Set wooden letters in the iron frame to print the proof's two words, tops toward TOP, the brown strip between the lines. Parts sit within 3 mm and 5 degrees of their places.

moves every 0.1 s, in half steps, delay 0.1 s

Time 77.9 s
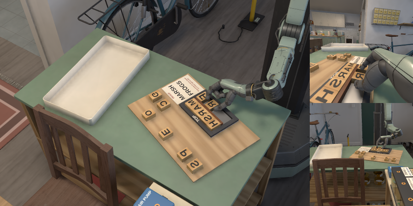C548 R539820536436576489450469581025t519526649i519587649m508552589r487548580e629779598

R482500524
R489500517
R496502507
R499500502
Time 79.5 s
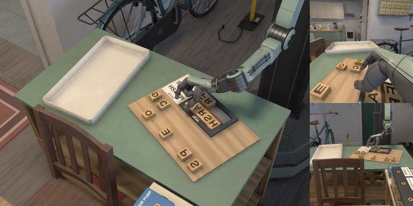C548 R501812530444580478447486584027t519524649i520588650m508552590r487548580e610773583

R401504481488500493500
R404506480490500494500
R416506483490500494500
R435506488492500495500
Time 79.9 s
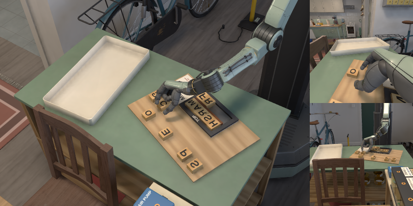C548 R481813525448581472447496585027t519524649i520588650m508552590r487548580e594765574

R465504492
hold
hold
hold
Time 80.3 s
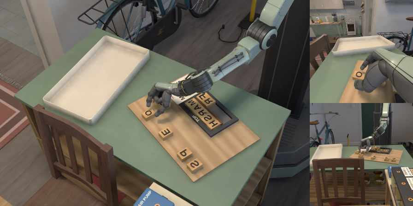C548 R476813524449581470447498585027t519524649i520588650m508552590r487548580e590762572

R500500500
hold
R490510505
R473526514
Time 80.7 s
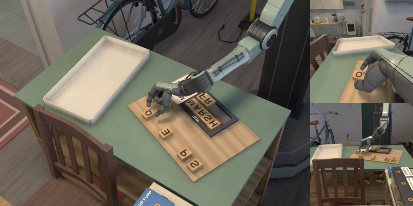C548 R475814524449581470447498585027t519524649i520588650m508552590r487548580e589761572

R470534514498500499500
R482536510
R495528504t500504500i500495500
R502516501t500507500i501491500
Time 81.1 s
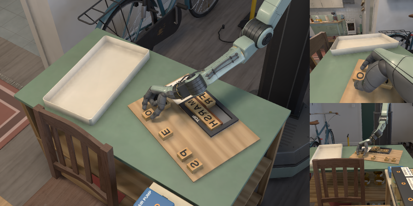C548 R471822527450581469447499585025t519525649i520587650m508552590r487548580e585759572

R502506501t500510500i501489500
R500502500t500509500
Rt500501500i500496499
Rt501505498i501492497m500500498r500500498
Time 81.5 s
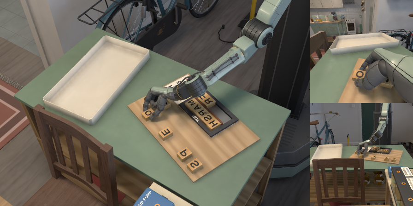C548 R471822527450581469447499585018t519530649i520581651m508552590r487548580e585759571

Rt501509497i502488496m500499496r500500496
hold
Rt500510498i501491498m500500496r500500496
R500484500m500500496r500500497
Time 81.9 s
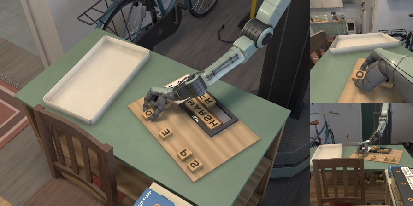C548 R471823527450581470447499585017t520529649i521579650m508551585r487548575e585759571

R500458500m500500496r500500497
R519446500t501510498m500500496r500501497
R549454500
R573468501m500500496r500501497
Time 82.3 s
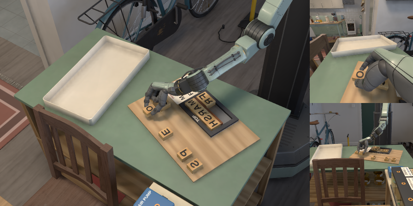C548 R476813527450581469447499585017t519529648i520580650m508552580r487549571e591763574

R589482501
R599496500m500501497r500501497
R603502501
R603502501
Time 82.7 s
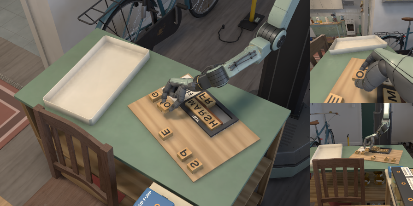C548 R497811527450581469447499585018t519529648i520580650m508553577r487550568e606772581

R603500501m500502499r499501499
R603500501
R604502499
R604502499
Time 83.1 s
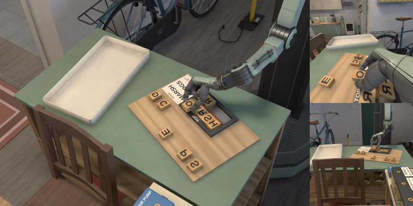C548 R520810527449581469447499585019t519529648i520580650m508554575r486551567e619777589

R603504501
R599508500
R583514500
R561518500
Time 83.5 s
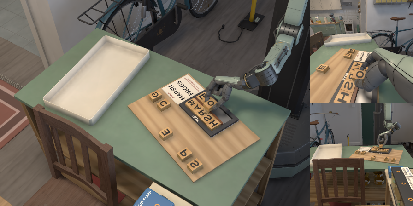C548 R541812527449581469447499585019t519529648i520580650m508554575r486551567e628779597

R532514501
hold
R500502500
hold
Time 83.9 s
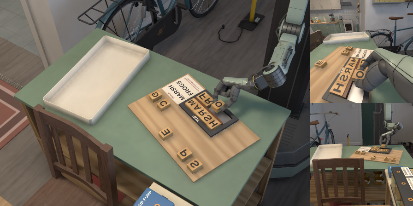C548 R545814527449581470447499585019t519529648i520580650m508554575r486551567e629780598

R500504500
R500514500499500497500
R498522499
R495518497498498499500
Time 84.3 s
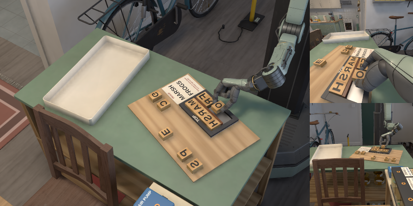C548 R545817527451581469447500585019t519529648i520580650m508554575r486551567e629780598

R493510496
R496512500
R500514500
R500516500
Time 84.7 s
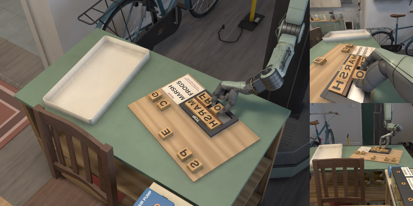C548 R544819527451581468446500584019t519529648i520580650m508554575r486551567e629780598

R500516500t501507499i501494499
Rt500502500i500498500
Rt500499500i500501500
hold
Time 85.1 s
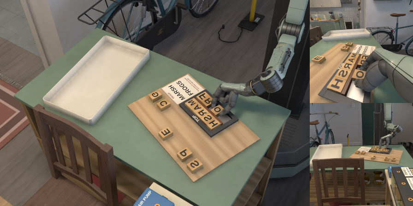C548 R544821527451581468446500584021t519528649i520581650m508554575r486551567e629780598

Rt500499500
Rt500499500i500501500
Rt500497500i499503500
Rt500497500i499503500
Rt500498500i500503500m500499503r500499503
Rt501500500i500502500m500499507r501497507
R500500500503500502500m500500507r501497508
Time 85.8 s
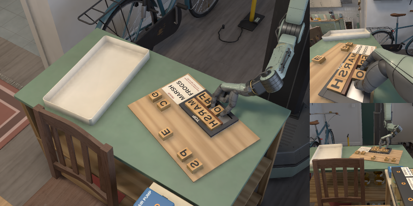C548 R544821527451581468446500584025t519525649i520585650m508554577r486551569e629780598

R501496498515500510500t500501500m500500507r500499506
R505492496526500519500i500502500m500500503r500500503
R506492494531500522500i500501500m500500502r500500502
R504496498531500519500m500499503r500500502
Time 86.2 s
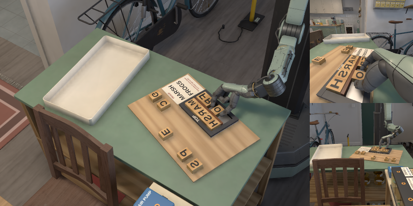C548 R544820527443580479447484583025t519526649i520587650m508553585r486549576e628779594

R496498507519500512500m499499504r500500502
R489500517m499500502
R485500524m500500501r500500501
R485500524
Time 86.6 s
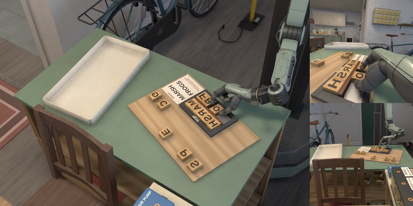C548 R543820529438577489449470581025t519526649i520587650m508552588r486548579e628779594

R490500515m500500501
R496498507
R499500502
hold
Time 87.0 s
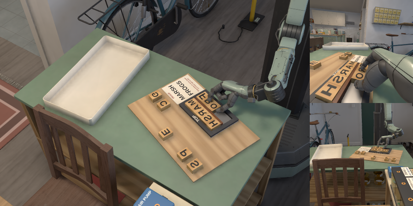C548 R541820532438577488448471581025t519525649i520587650m508552589r486548579e628779596

hold
R500496500
R503478495
R498458492499500497500t501500500i499501500
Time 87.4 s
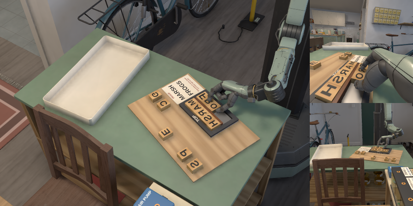C548 R541819532438577489449471581026t519525649i520587650m508552589r486548579e628779595

R463458503499502490500t500499500
R423468518499502483500r500500501
R403482527499502478500m500500501
R399494529500502477500
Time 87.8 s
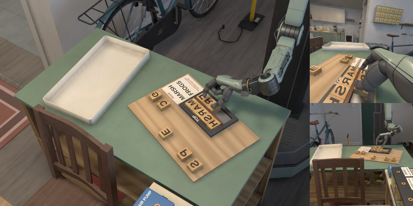C548 R531811534445583488447476581026t519525649i519588650m508552589r486548579e623778591

R399500529499504478500
R400500527501504479500
R400502527502502478500
R398502528500502477500
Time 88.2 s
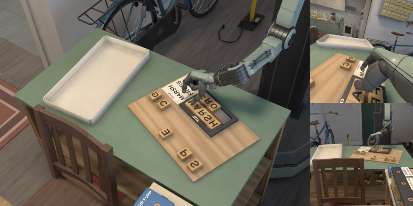C548 R509811540460591490445485582027t519525649i519588650m508552590r486548580e608773584

R398502528499504478500
R402502528501504479500
R415504522502502482500
R434504518500502486500
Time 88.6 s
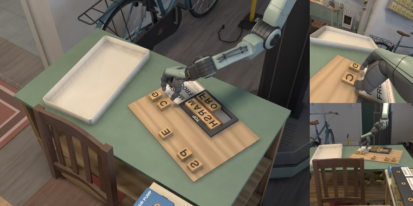C548 R488812546476597491446494584027t519525649i519588650m508552590r486548580e589764578

R465502511501502491500
R489500503
R500500500
hold
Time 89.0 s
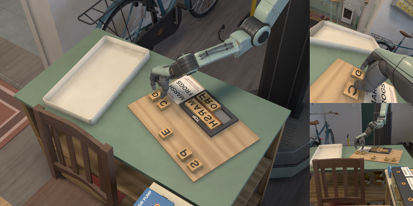C548 R481813548482598492446497584027t519525649i519588650m508552590r486548580e584760577

R499504502
R488516516499500502500
R479530529
R485536524
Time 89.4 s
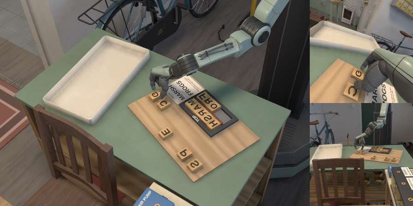C548 R479816551481598491446497584027t519525649i519588650m508552590r486548580e583760578

R494534510t500502500i500497500
R499522502t500506500i501494500
R501508498t500509500i501491500
R501502498t500510500i501494500
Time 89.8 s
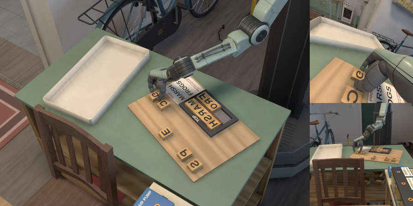C548 R478822553481598491446497584021t520528649i520584650m508552590r486548580e582760579

R500502500t500499500i500498500
Rt500502499i500494499m500500499r500500499
Rt501507498i501490498m500500497r500500497
Rt501511497i502489497m500500496r500500496
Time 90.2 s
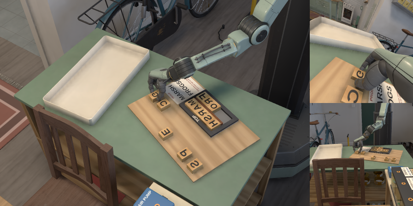C548 R478822553481598491446497584018t519530649i520581650m508552589r486548579e582760579

Rm500500496r500500496
R500494500t501512498i502489498m500500496r500500497
R500468500i501489498m500500496r500500497
R504444498500496500500t501511498m500500496r500501497
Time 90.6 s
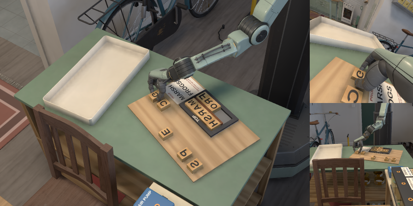C548 R478821553481598491446497584017t520531649i521581650m508552583r486549574e582760579

R520444491504476500500
R537458483512454500500m500500496r500501497
R547476478514444500500
R547490478513442499500m500501497r500501497
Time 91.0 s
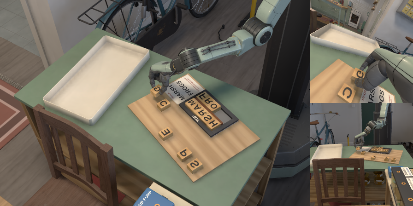C548 R483810550483598492428493569017t520531649i520581650m508552579r486550571e592767583

R547498478513440499500
R545500476510440499500
R545500476508440498500m500501499r500501499
R547498478509440496500
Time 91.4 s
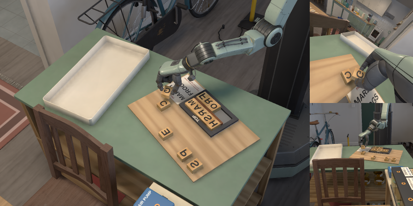C548 R494809545487599495405489529017t520531649i520581650m508553577r486551568e603773590

R547498478508440495500
R544500478508440495500
R544502478506440494500
R544502478506442494500
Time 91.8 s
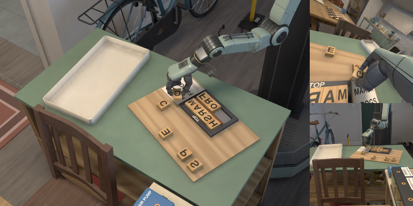C548 R504809540492600497402491483018t520531649i520581650m508554576r486551568e610776596

R544500478504442493500
R547502478505440492500
R545502476504440490500
R545500476503440492500
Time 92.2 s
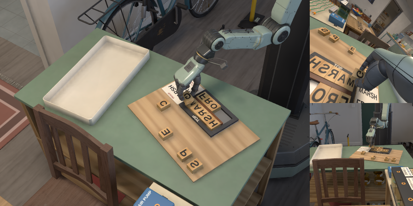C548 R515809535497600499419497441018t520531649i520581650m508554576r486551568e610777597

R544500478501440491500
R545500476502440489500
R545502476503440488500
R545502476501440487500
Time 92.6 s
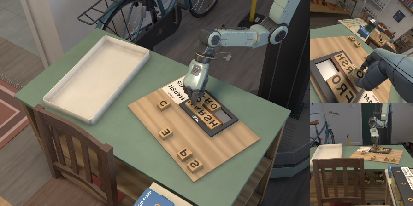C548 R525809530502600501454502411018t520531649i520581650m508554576r486551568e606775596

R545502476499440487500
R544502478499440487500
R544502478500440486500
R545502476498442485500
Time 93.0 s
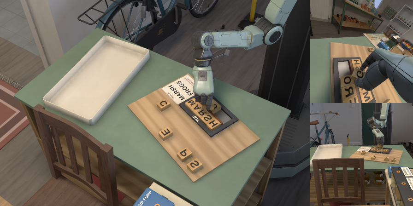C548 R536809525509600504499504400018t520531649i520581650m508554576r486551568e598772591

R546506475497442486500
R545508476497442486500
R539514482497450486500
R530520486497462489500
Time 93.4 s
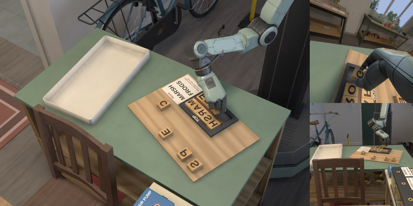C548 R546811520516599507542500409018t520531649i520581650m508554576r486551568e592767585

R517514492500480493500
hold
R500500500500500500500
hold
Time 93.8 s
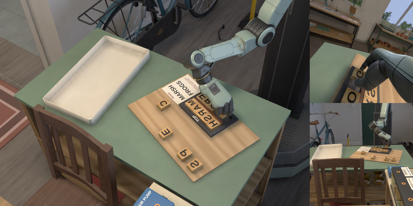C548 R549813519519598509554497416018t520531649i520581650m508554576r486551568e590766582

R500502500
R499512502501500498500
R499520502
R496516500
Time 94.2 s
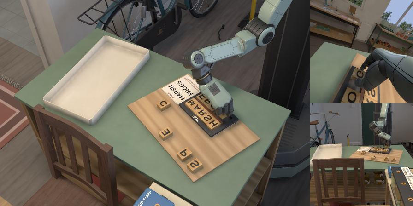C548 R549815519519598509554497416018t520531649i520581650m508554576r486551568e590766582

R492510497
R495510497
R498510499
R500512500
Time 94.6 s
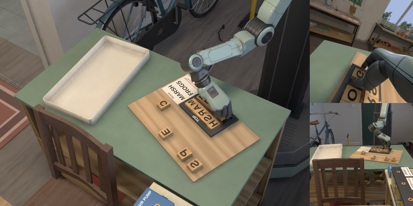C548 R548818518519598509554497416018t520531649i520581650m508554576r486551568e589765582

R500510500t500508498i501491498
R500506500t500503499i500497499
Rt500499500i500501500
hold
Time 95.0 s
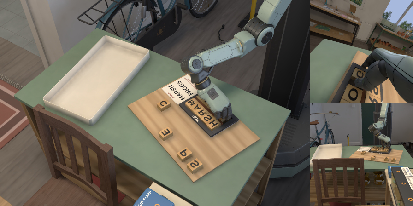C548 R548820518519598509554497416019t520530649i520581650m508554576r486551568e589765582

Ri500501500
R500500500502500501500t500499500i500501500
Rt500497500i500503500
Rt500495500i499505500m500499504r500499503
